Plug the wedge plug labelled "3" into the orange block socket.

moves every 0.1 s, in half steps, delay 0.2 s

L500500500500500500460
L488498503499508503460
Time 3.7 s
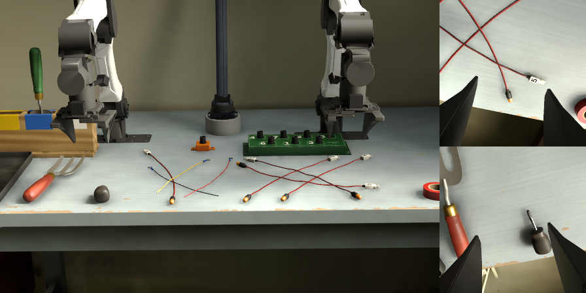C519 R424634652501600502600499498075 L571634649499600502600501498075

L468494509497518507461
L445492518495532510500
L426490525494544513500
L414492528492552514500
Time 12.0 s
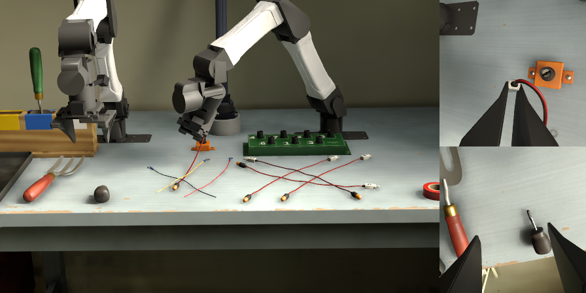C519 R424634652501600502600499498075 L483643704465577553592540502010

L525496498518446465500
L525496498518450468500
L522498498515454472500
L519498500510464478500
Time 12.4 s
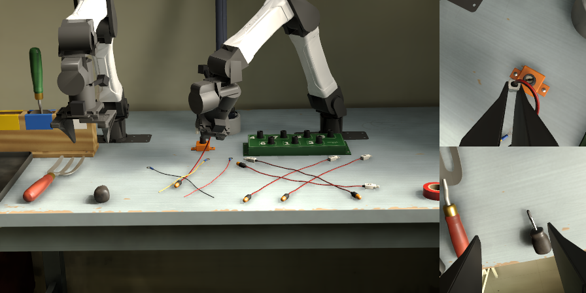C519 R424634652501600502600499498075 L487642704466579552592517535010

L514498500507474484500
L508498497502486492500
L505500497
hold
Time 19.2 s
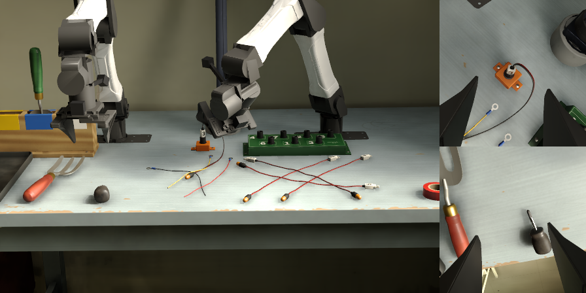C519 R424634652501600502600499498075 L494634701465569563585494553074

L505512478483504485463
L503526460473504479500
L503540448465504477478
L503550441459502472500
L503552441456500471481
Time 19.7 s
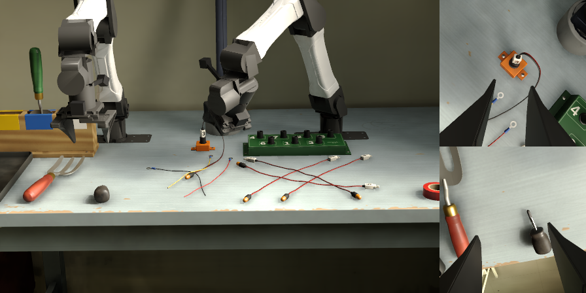C519 R424634652501600502600499498075 L495636696473580553585494552026

L506550442452498473500
L506548442452496476500
L505546445454494479500
L506544454461494482500
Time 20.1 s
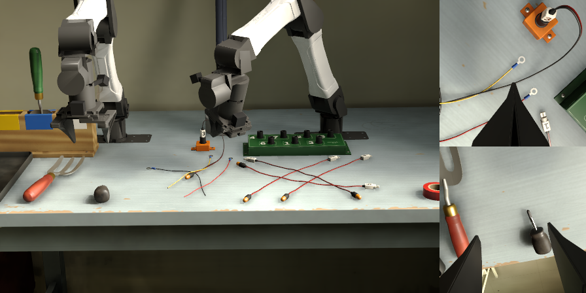C519 R424634652501600502600499498075 L496646685489596526584495554000

L508540467472494485500
L506534475479496489500
L503522486489498493500
L502514496
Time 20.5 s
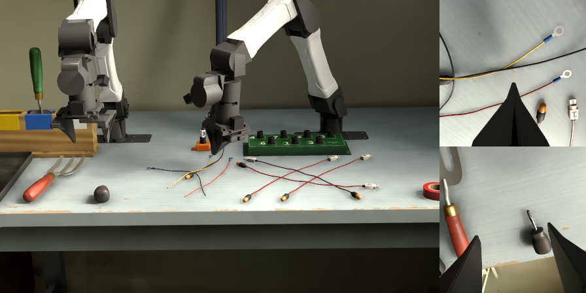C519 R424634652501600502600499498075 L497654676498600503582500558000

hold
hold
L499528503502498496500
L498542501504498495500
L494546499
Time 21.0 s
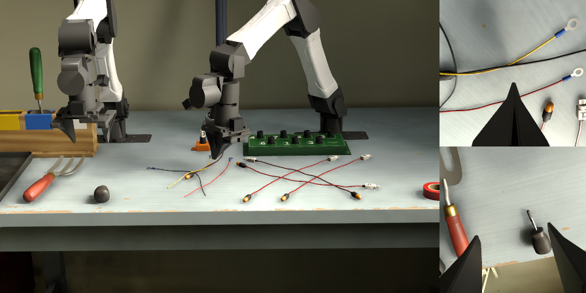C519 R424634652501600502600499498075 L497655675499600500582501558000

L490538495501500494500
L485528498503500493500
R500500500 L500500500500500500510
L500500500500500500505
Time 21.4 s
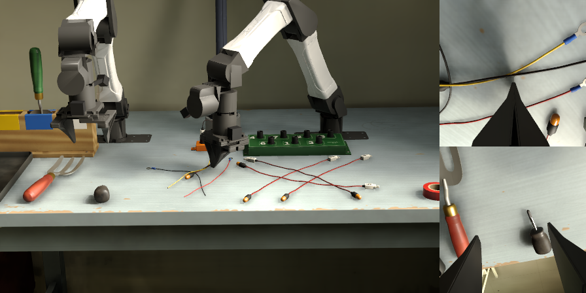C519 R424634652501600502600499498075 L496660675501600501581498558000

hold
hold
hold
L496506498497500499500
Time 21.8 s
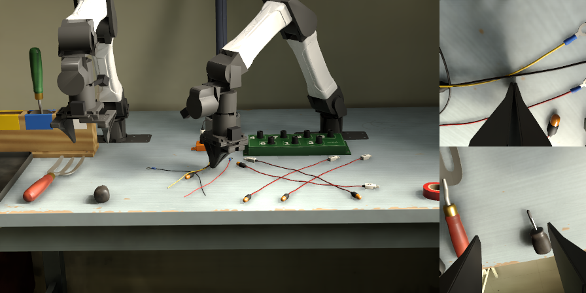C519 R424634652501600502600499498075 L496660675501600501581499558000

L492510495
L488512496
L487512499500498500500
L482514502502498499500
L477516500502498496500
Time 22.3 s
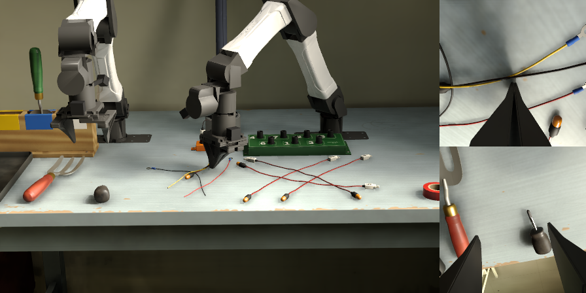C519 R424634652501600502600499498075 L496660675501600500581499558000

L466516498
L452516495
L440518488
L433518480
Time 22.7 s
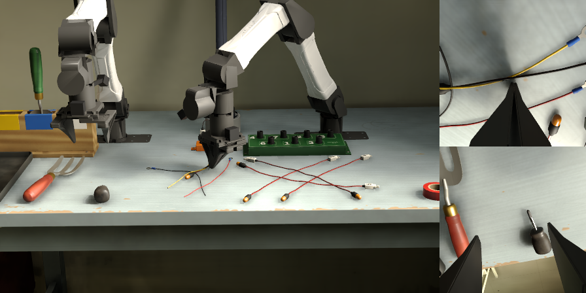C519 R424634652501600502600499498075 L495660675505600502581494559000

L432520467497502511500
L426522454
L422524443489500521500
L417524432
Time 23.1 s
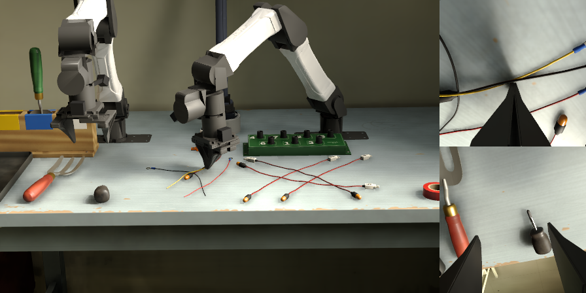C519 R424634652501600502600499498075 L492660674511599506581487557000

L411526419482494528500
L410526413480494529500
L411526407475492532500
L415526407
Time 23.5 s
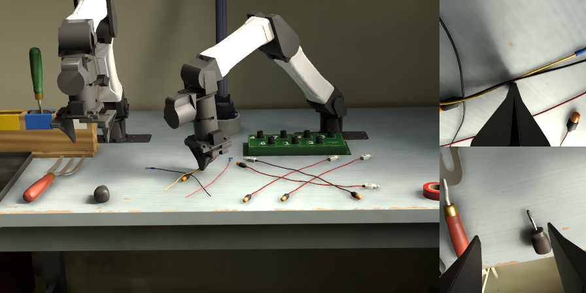C519 R424634652501600502600499498075 L489659671513599510582484555000

L419526409472492531500
L426522416472492531500
L438506431471492532500
L448484443471492532526
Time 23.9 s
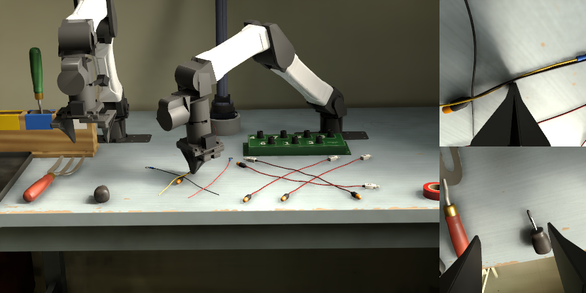C519 R424634652501600502600499498075 L483659664507599508583490555000

L466456457469494534500
L494424483475496528540
L521402511483496518531
L529398524490496514529
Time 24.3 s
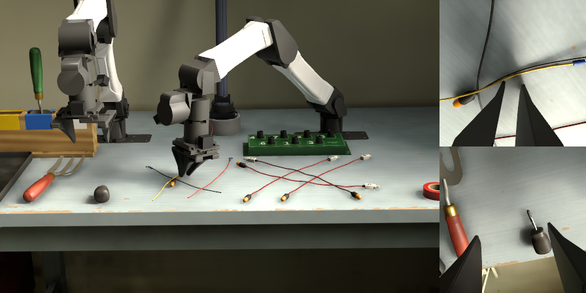C519 R424634652501600502600499498075 L479658660495600498582505556025

L531416528494498509500
L529440524496498505500
L521470518
L515488512
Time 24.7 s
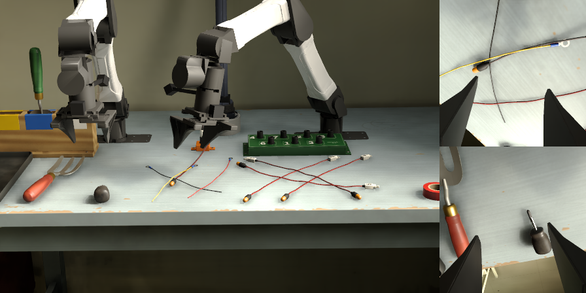C519 R424634652501600502600499498075 L484640664485598489581518556075

hold
hold
hold
hold
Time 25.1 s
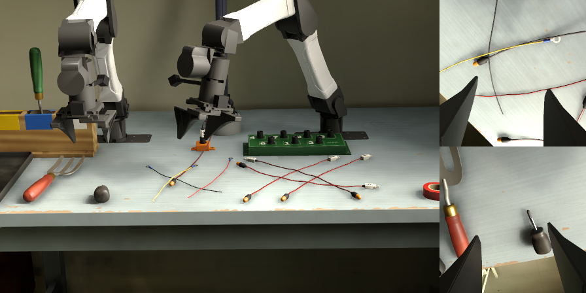C519 R424634652501600502600499498075 L485638665485598489581518556075

hold
hold
hold
hold
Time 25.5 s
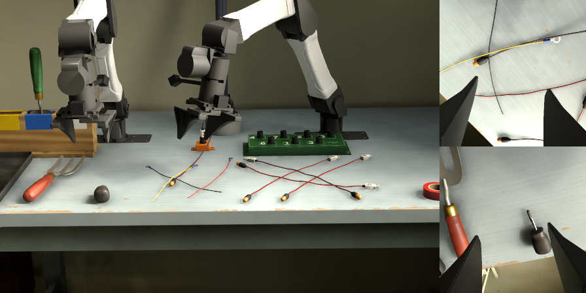C519 R424634652501600502600499498075 L485638665485598489581518556075

hold
hold
hold
hold
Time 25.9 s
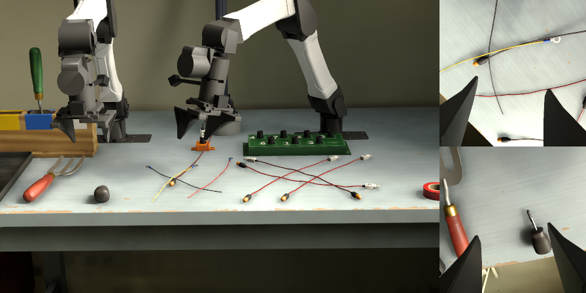C519 R424634652501600502600499498075 L485638665485598489581518556075

hold
hold
hold
hold
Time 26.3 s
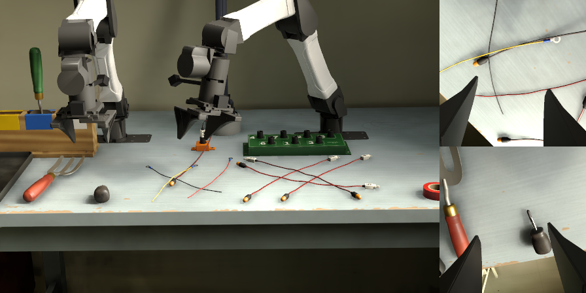C519 R424634652501600502600499498075 L485638665485598489581518556075

done
